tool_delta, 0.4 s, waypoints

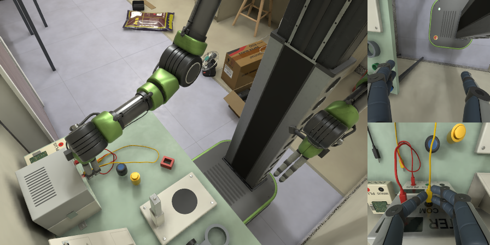R -272 734 344, -7 99 -9, 68 -2 -74, 5, tips 0 -11 145, 12 13 147, -12 11 147. L 392 722 364, -16 98 -11, 79 20 58, 126, tips 0 75 145, 12 -74 147, -12 -74 147. Base. Camera 873, 4 81 59, 100 -4 0

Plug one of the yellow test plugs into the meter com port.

R488499501500500500495t500523488i500479490m500480491 L500500500
